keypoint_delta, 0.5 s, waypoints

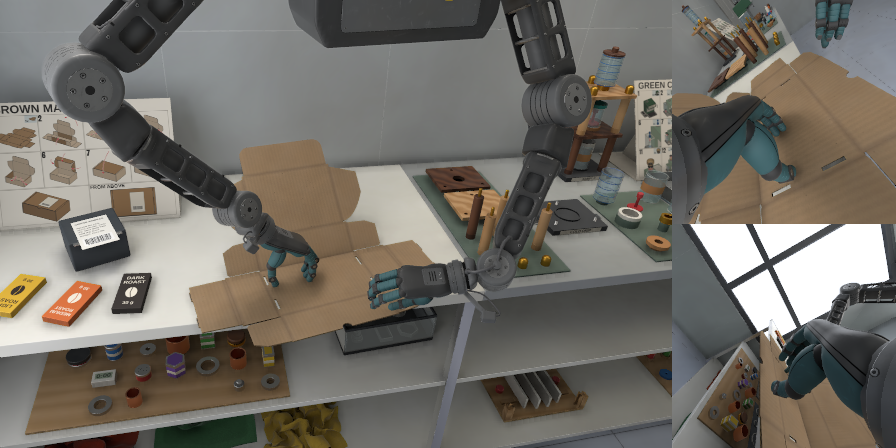R 129 711 802, -60 74 30, -79 -50 -35, 35, tips 15 22 124, 21 72 126, 4 72 125, -12 73 122. L -62 746 909, 1 100 0, -92 1 -40, 59, tips 10 -11 123, 20 -86 125, 4 -84 125, -12 -85 122. Base. Camera 762, 3 55 84, 100 -5 0

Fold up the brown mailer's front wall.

R500508502498499497505504501t500500500i500500500m500500500r500500500 L498512496494499496503501499t505501501i501502500m500501501r500500500 B500500500
